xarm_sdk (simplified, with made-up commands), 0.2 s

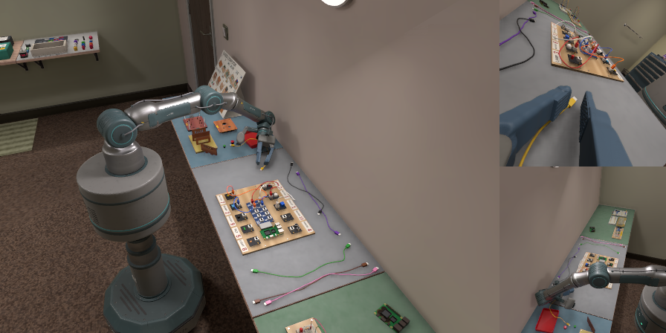R 574 -238 36, -72 -56 -41, -67 71 21, 21. Base. Camera -439 -1294 1063, 54 60 -58, 73 -68 -3
arm.set_servo_cartesian([573.8, -237.5, 36.4, 153.1, -62.3, -112.3])
arm.set_gripper_position(196)
base.move(0.0, 0.0, 0.0)

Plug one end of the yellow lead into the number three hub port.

arm.set_servo_cartesian([568.6, -244.2, 29.4, 153.0, -62.3, -111.7])
arm.set_gripper_position(224)
base.move(-0.1, -0.1, 0.0)
